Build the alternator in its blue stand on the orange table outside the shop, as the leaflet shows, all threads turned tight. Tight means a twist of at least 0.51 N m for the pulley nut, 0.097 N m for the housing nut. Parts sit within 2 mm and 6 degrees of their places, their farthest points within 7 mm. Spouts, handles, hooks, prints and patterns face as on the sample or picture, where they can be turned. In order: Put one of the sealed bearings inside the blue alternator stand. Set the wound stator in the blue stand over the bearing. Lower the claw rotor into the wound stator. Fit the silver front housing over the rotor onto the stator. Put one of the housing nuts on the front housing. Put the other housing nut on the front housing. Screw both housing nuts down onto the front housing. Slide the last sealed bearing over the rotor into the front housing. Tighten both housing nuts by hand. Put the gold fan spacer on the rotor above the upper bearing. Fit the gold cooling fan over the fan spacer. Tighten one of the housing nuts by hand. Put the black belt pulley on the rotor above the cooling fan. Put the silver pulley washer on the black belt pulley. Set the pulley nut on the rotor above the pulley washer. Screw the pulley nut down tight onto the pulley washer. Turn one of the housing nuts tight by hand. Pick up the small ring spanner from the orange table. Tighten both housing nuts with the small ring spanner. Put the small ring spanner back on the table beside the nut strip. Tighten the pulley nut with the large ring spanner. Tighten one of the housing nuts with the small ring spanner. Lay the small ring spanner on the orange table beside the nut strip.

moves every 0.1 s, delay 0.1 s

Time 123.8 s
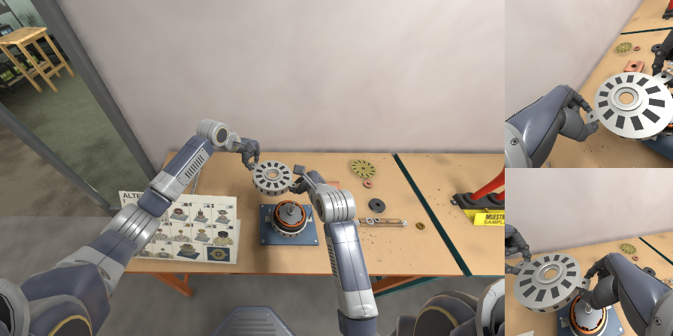C550 R537640345456584531558500582008t519531624i519563626m506545563r490543556l478542551e555635238 L501640370515598489442500419009t516471624i516439626m507455562r490458556l478458551e433610295 E500550

R513498495500492500500 L505497484500492500500
R522497492500487500500 L511498474500487500500
R527498492500484500500 L514498468500483500500
R527498495500482500500 L514498468500481500500
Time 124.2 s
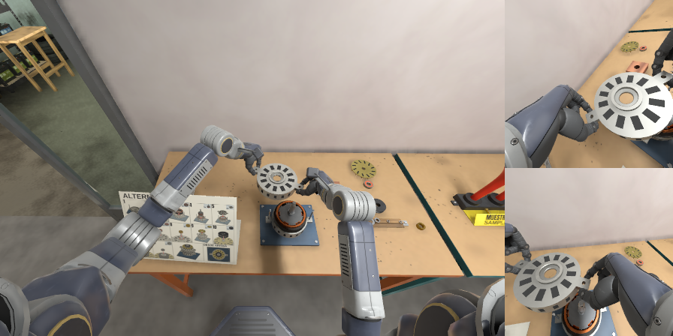C550 R543639343452584524545500589008t519531624i519563626m506545563r490543556l478542551e554635237 L505640363517598491454500411009t516470624i516438626m507455562r490458556l478458551e433614291 E500550

R523499497500482500500 L513499470500481501500
R521498498500482500500 L513499470500481501500
R520499498500482501500 L514499470501481500500
R518500498501482501500 L514501471501482500500
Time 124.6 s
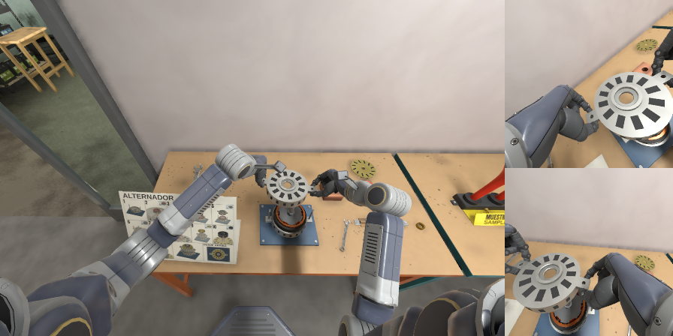C550 R553639342447584510520501598008t519531624i520563626m506545563r490543556l478542551e557635244 L511639350518598496480500402009t517470624i516438626m507455562r490458556l478458551e437621284 E500550

R515503498501484500500 L512504474500483500500
R510510497500490500500 L508510481500489500500
R506517496500496500500 L505517489500495500500e502504493
R502522496 L501523495
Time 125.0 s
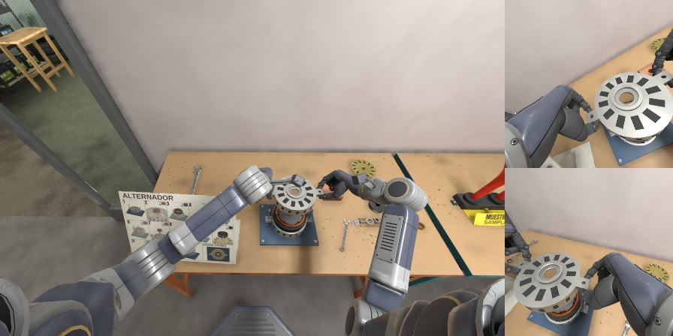C550 R559643341445584500500500600008t519531624i519563626m506545563r490543556l478542551e562634250 L515643341519598500499500400009t517470624i516438626m507455562r490458556l478458551e442624279 E500550

R499524498 L499524498
R498522499 L498522499t507473490
R499518499 L499518499
R500510498 L499511499
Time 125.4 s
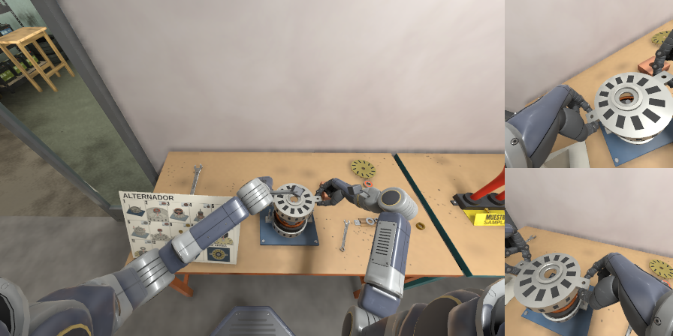C550 R559653341446584500500500600008t519531624i519563626m506545563r490543556l478542551e560634247 L516654341519598500499500400009t516470624i516438626m507455562r490458556l478458551e442627275 E500550

R500502498
hold
L499498499500499500500
hold
hold
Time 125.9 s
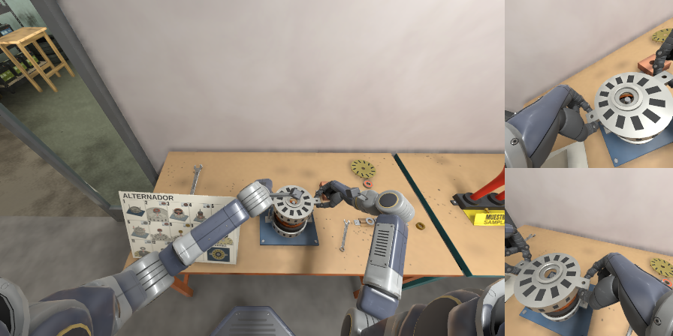C550 R559655341446584500500500600008t520531624i519563626m506545563r490543556l478542551e559634246 L516656341519598500499500400009t516470624i516438626m507455562r490458556l478458551e441627273 E500550

R500503498502500501500 L500501498503500502500
R502509496504501502500t504523492i501474489 L501505498505500503500
R502514496503501502500 L501511498
R501517498t504524491i503476490 L500516498
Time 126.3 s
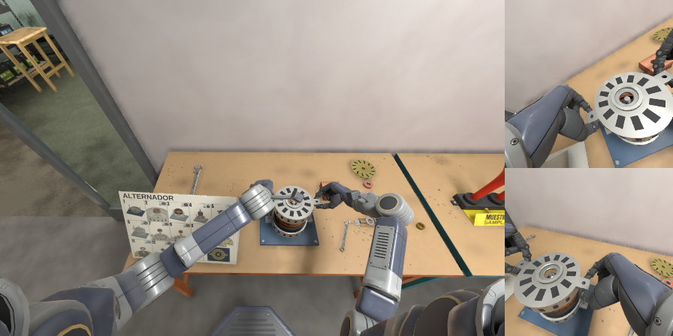C550 R560657340444583503500497600008t519531624i516562625m506545563r490543556l478542551e558635245 L516657341517599503499503400008t516470624i516438626m507455562r490458556l478458551e442628272 E500550

R500518499 L499518499
R500516499 L498516499
R500508499 L498509499
R500501499 L498502499501500500500
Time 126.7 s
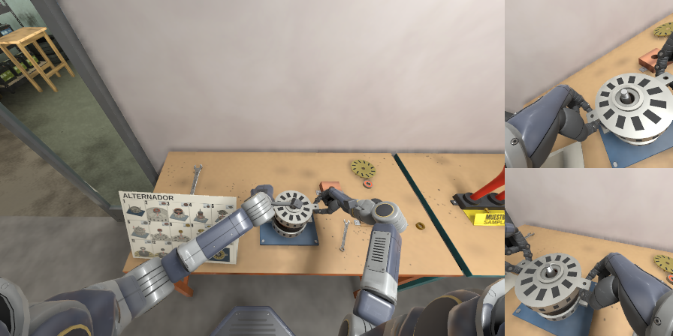C550 R560665340444583503500496600008t518530624i515562625m506545563r490543556l478542551e557635244 L517664341516599504499504400008t517470624i516438626m507455562r490458556l478458551e442629270 E500550

hold
hold
R500498498501501500500
R499500499 L498501499501499500500
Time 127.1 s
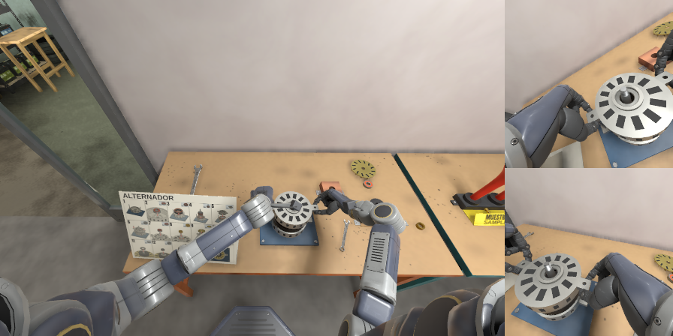C550 R560666340444583503500496600008t518530624i515562625m506545563r490543556l478542551e557635244 L517665341517599504499505400008t517470624i516438626m507455562r490458556l478458551e442629269 E500550

R499502499502500499500 L497503498502499499500
R499503499503500499500t503524491 L497504498502499499500
R499503499 L498504498
R500504498 L498504499
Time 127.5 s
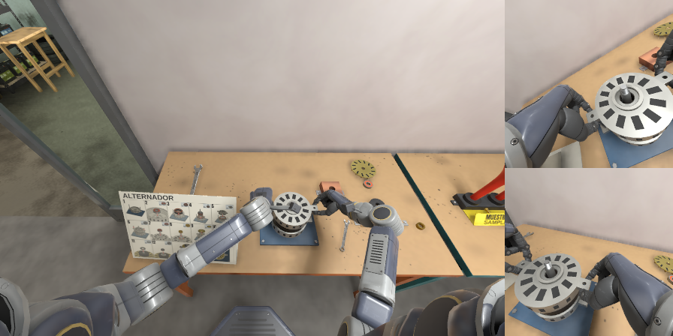C550 R559667340444583506500493600008t518530624i515562625m506545563r490543556l478542551e556635243 L516667341517598506499506400008t517470624i516438626m507455562r490458556l478458551e441630267 E500550

R500504499 L499504499
R500504499 L499504499
R500504499 L498504499
R500504498 L498504499
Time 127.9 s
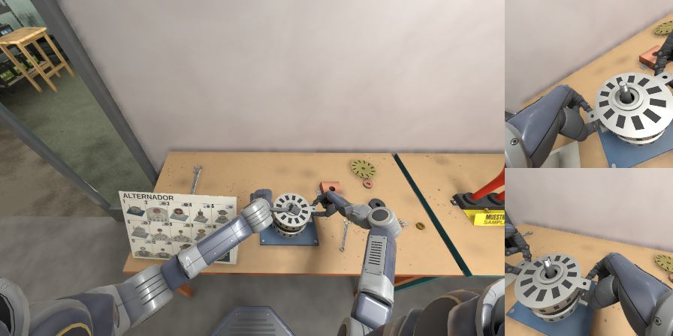C550 R559670340444583506501493600008t517530624i516562625m506545563r490543556l478542551e556635242 L516669341517598506499507400008t517470624i516438626m507455562r490458556l478458551e442630267 E500550

R500504498 L498504499t506474491i504526489e498499502
R500504499 L499504499e498499502
R500504499 L498504499e499500501
R500504499 L498505499
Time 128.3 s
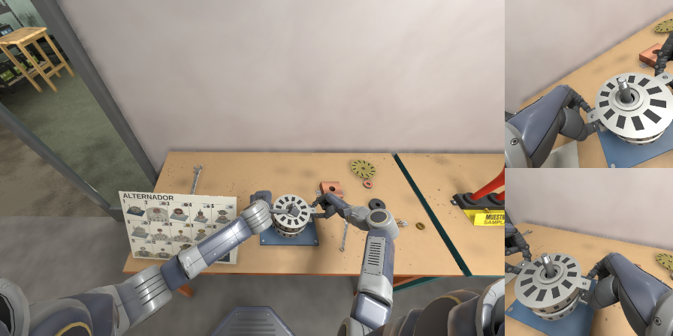C550 R559672340444583506501493600008t517530624i516562625m506545563r490543556l478542551e555635242 L516672341517598507499507400009t517470625i515439626m507455562r490458556l478458551e441630267 E500550

R500504498 L498505499
R500503498 L499504499
hold
L498500498
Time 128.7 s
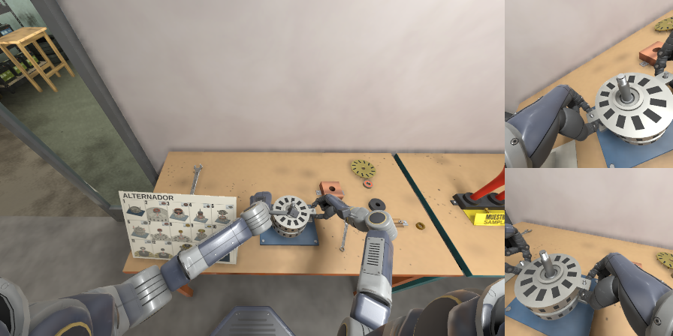C550 R559674340444583507501493600008t517531624i516562625m506545563r490543556l478542551e555635242 L516674341517598507499507400008t517470625i515438626m507455562r490458556l478458551e441630266 E500550

hold
Lt505474490
R500498499t502524492i504475490 L499498499
hold
L499499499
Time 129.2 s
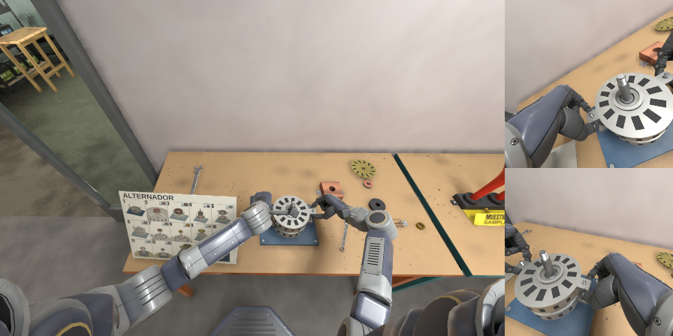C550 R559674341444583506501493600008t517530624i516562625m506545563r490543556l478542551e556635242 L516674341517598506499507400008t517470624i515438626m507455562r490458556l478458551e441630267 E500550

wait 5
R499499499t501517495i502482494 L499499499500500500500t503482494i503519493
Rt500505499i500495499 Lt501495499i501506499
Rt500499500i500501500 Lt500501500i500499500
Rt501498500i501502500 Lt500502500i499498500
Rt501497500i501503500 Lt500503500i499497500
Rt500496500i500504500m500500501 Lt500504500i499495500m500500501
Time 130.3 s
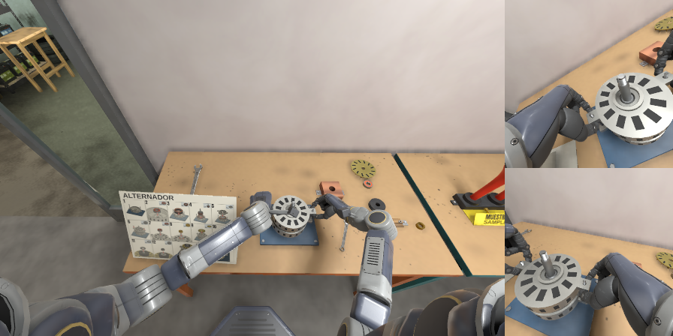C550 R559674341444583506501493600011t517528624i515565626m506545563r490543556l478542551e556635243 L516674341517598506499506400012t516473625i515436626m507455562r490458556l478458551e441630267 E500550

Rt499497500m500499505r500499502l500500503 Lt500504500i500495499m500500502r500502503l500501501
Rm500500506r500498506l501498505 Lt499501500m500500505r500502506l501502505
Rt499500500m500500506r500499504l501497504 Lm500502508l501501504
Rt499500500m500500502r500497504l500498504 Lm500502508l501501506
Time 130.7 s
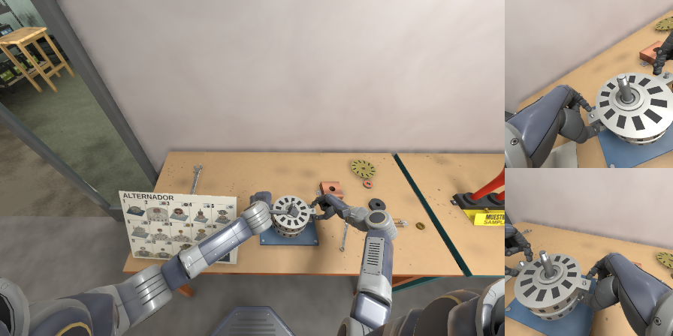C550 R559674341444583506501493600016t516525624i516569626m506544567r490542559l478541554e556635242 L516674341517598506499506400018t516476625i515431626m507455565r490459559l478460552e441630267 E500550

Rm500500502r500498504l500499504 Li500501500m500501504r500500502
Rm500500502l500500503 Lm500500502r500500502l500501504
R500498499 L500498499m500500502r500500502l500500502
R500493499499500499500m500500502r500501501 L499493499499500498500r500500502
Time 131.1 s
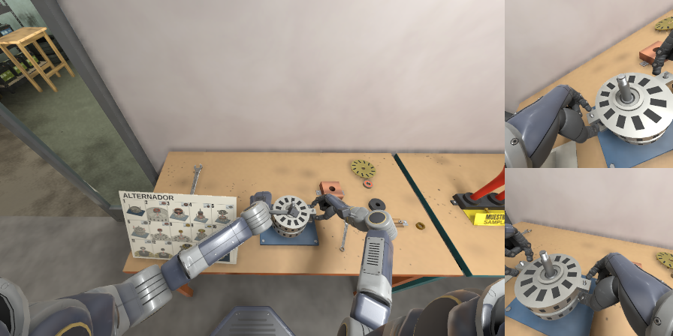C550 R559674341444583506501493600017t516525624i516569626m506544570r490539564l478539559e555635242 L516674341517598506499506400016t515476625i515431625m507457572r490460563l479461559e441630267 E500550

R499488499497500498500m500500502r500501501 L499489498498500497500r500500502
R494487499497499498500m500500502r500501501 L502489498498500497500
R490490499497500498500m500500502r500500501 L507491499497500496500
R486495500497500498500 L511495499497500496500
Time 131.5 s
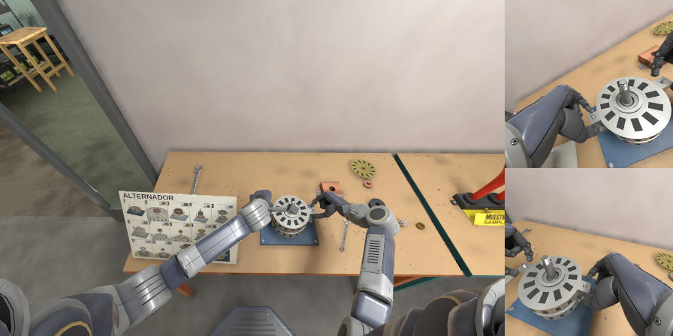C550 R559670341446584504500496600017t516525624i516569626m507544573r490540565l478539559e556635243 L517670341520598504499504400016t515476625i515431625m507457573r490460565l479461560e441630267 E500550

R485498500497500498500 L513499499497500496500m499499501
R489501499498500498500 L509502499
R494504499499500499500 L504503499
R497505498 L500504499
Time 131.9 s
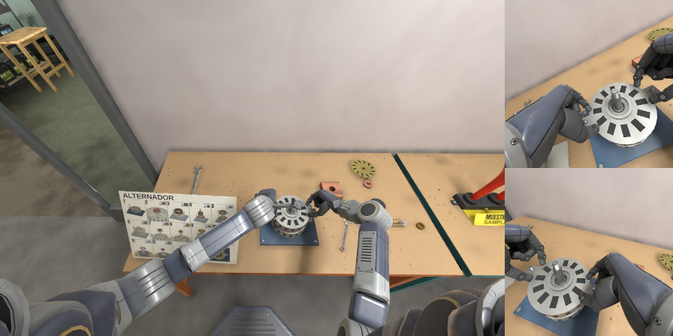C550 R554669340449586500500500600017t516525624i516569626m507544574r490540566l478539559e555635242 L522669340526597500500500400017t515476625i515431625m506457574r490460566l479461560e443629270 E500550

R499505498 L499505498
R499507497t499500500 L499507498
R499509497i499499499 L499509498
R498511498 L499511498t499501500
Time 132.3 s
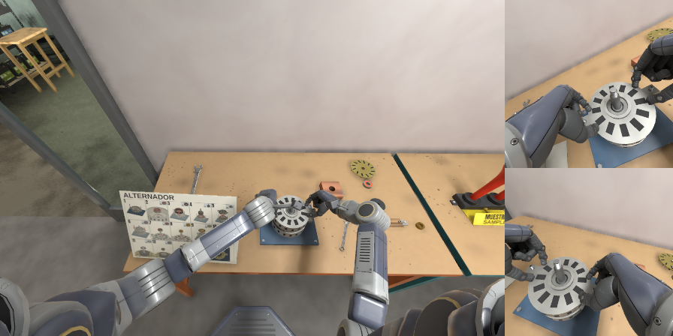C550 R553670341449586501501499600016t516526624i516570626m507544574r490540566l478539559e556635243 L522670341526597500499500400016t516474624i515431625m506456574r490460566l479461560e443629271 E500550

R498513498t498498500 L500513498
R498513498
Rt498503500i500497500
Rt498510498i501490498m500500497r500501498l501500498 Lt499502501
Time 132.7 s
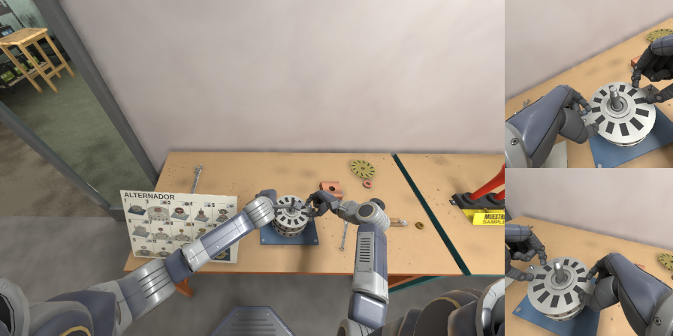C550 R554670342449586502501499600015t518526624i516569625m507544574r490540566l478539559e556635244 L522670342526596501499501400015t516474624i515431625m506456574r490460566l479461560e443629272 E500550

Rt499518495i502482495r500500497 Lt498503501
R498510498t499519494i502480494 L499511499t498506501i500498500
R500501499t497506498i500493498r500499500 L498503499
R503488500t496489504i498511504m500500502r500500502l500500501 L496493500t497507501i499497500
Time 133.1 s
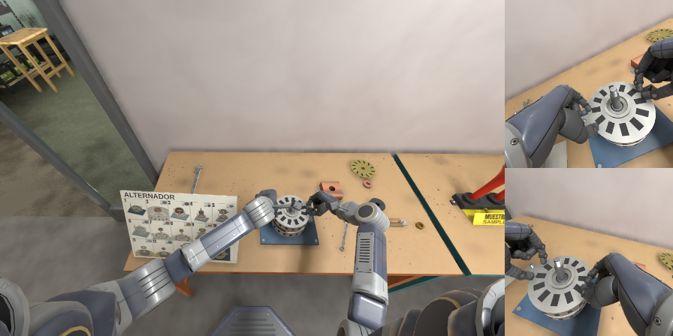C550 R554671341449586501501499600000t520541620i518553620m507544571r490540563l479539557e556635243 L522670341526596501499501400015t516474624i515431625m506456574r490460566l479461560e443629271 E500550

R506474501t497481505i498517505l500500502 L494478501t498506501i499497500
R506467500t498484503i498515503 L493468500t501500500i499499500e496496507
R504472499m500500501r500500501 L494472498t501498500
R502482499 L496482498i500501500
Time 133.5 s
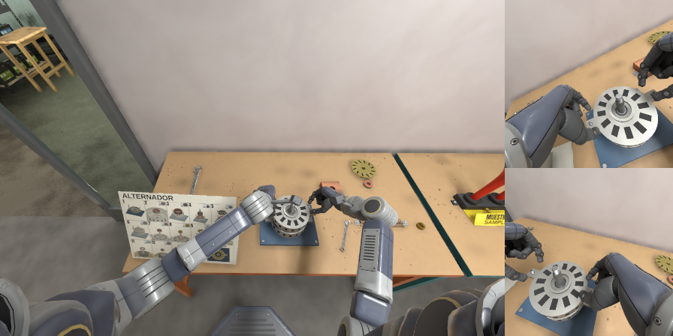C550 R555663340449586500501501600016t515526624i515569625m507544573r491540565l479539559e556635243 L520662340526597500500500400023t514481625i515428625m506456574r490460566l479461560e441629270 E500550

R501491499 L498491499
Lt500499500
L499500500
hold
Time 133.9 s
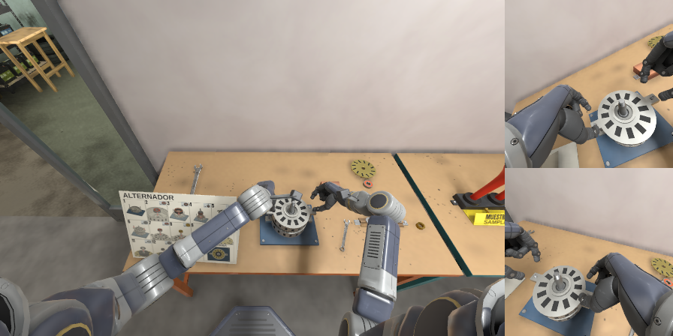C550 R556658341449586500501501600020t515523624i515571625m507544574r491540566l479539559e558635245 L519658341526597500500500400021t515478625i515429625m506456574r490460566l479461560e441628272 E500550

hold
hold
R499500499
R499501499
hold
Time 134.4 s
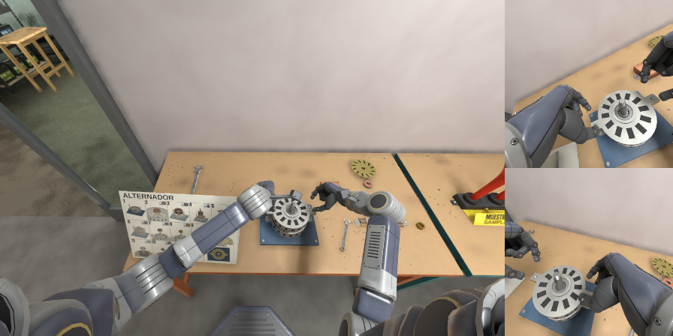C550 R556658341449586500500501600020t515523624i515571625m507544574r491540566l479539559e558635245 L519658341526597500500500400020t515478625i515429625m506456574r490460566l479461560e441628272 E500550

hold
L500497499
L500486499501500500500
L499473498502500501500
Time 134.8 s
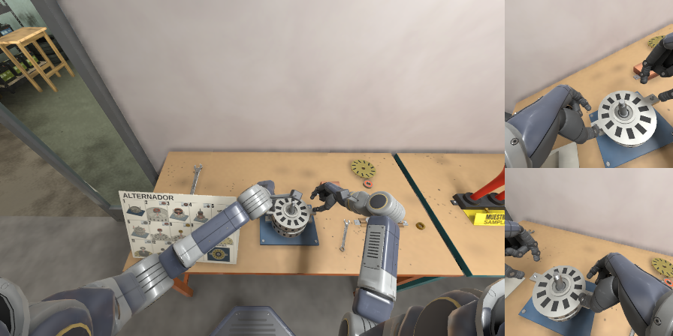C550 R556658341449586500500501600020t515523624i515571625m507544574r491540566l479539559e557635245 L519657341525597500500500400020t515478625i515429625m506456574r490460566l479461560e441628272 E500550

L499459498503500502500
L499450498503499502500
L494448499503499502500e502485525
L486451499504500502500e497486522
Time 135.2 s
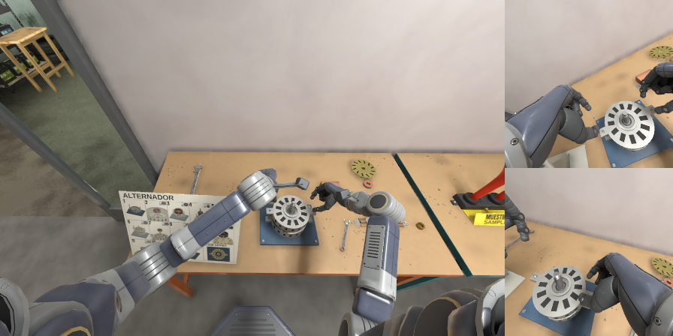C550 R556658341449586500500501600020t515523624i515571625m507544574r491540566l479539559e557635245 L519638341523597505500505400020t515478625i515429625m506456574r490460566l479461560e443625278 E500550

L473457499504500503500
L461465499504499503500
L453475500504499503500
L449484500504499503500
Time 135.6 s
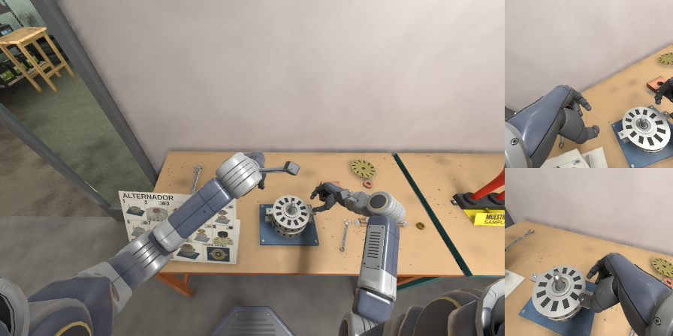C550 R556658341449586500500501600020t515523624i515571625m507544574r491540566l479539559e557635245 L505621341519598511501511401020t515478625i515429625m506456574r490460566l479461560e439621284 E500550

L448488500504500502500
L448490500504500502500e478507477
L448491501504499503500
L448492501503499503500
